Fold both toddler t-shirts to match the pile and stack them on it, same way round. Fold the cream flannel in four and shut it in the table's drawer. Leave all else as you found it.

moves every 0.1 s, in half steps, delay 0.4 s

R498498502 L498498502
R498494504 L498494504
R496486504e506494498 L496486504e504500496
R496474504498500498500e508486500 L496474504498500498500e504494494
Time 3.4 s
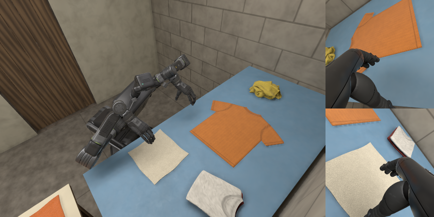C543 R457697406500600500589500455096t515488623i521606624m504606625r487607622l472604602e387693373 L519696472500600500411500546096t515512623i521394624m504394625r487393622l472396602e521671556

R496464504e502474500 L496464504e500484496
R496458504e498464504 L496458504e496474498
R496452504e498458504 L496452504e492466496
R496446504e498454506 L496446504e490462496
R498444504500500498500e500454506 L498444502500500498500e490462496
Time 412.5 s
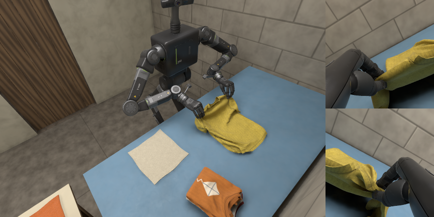C543 R544705448550582470551445434000t514536626i520550625m504550625r487547622l472549609e434679446 L592705485517582445448555566000t515461625i523449626m505450625r487453622l472451609e618677592

R485522518 L487522518
R487520516e492502506 L487520518
R487518516502500502500 L487518516
R488516514 L486518514502500502500
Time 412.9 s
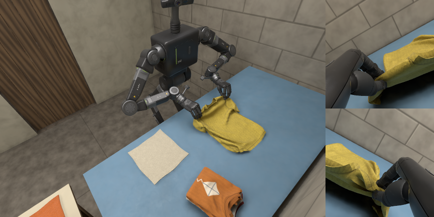C543 R541710452549582471552446434000t514536626i520550625m504550625r487547622l472549609e432680449 L589710489517582445448555566000t515461625i523449626m505450625r487453622l472451609e617678594

R488516514 L488516514
R490514512 L490514512
R490514512 L492512512
R492510510 L492510510
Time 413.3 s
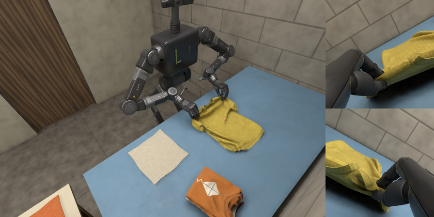C543 R538714455548583472552447433000t514536626i520550625m504550625r487547622l472549609e430680451 L586715493517582446448554566000t515461625i523449626m505450625r487453622l472451609e615679597

hold
R498502500
L502500498
hold
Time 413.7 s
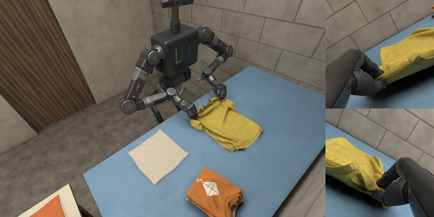C543 R536717458548583472552447433000t514536626i520550625m504550625r487547622l472549609e429681453 L584717496516583446448553567000t515461625i523449626m505450625r487453622l472451609e614679598

R502500498
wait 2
R502502496 L504500496
R504502494
hold
L502500498
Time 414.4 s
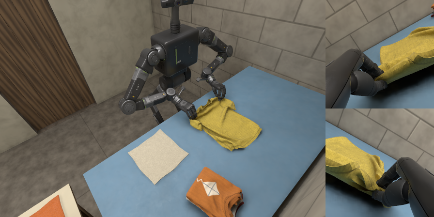C543 R535718459548583472552447433000t514536626i520550625m504550625r487547622l472549609e429681453 L584718496516583446448553567000t515461625i523449626m505450625r487453622l472451609e613679599

hold
hold
hold
Rt502521493i500490496m500496498l500501500 Lt502480493i497511496m500504498
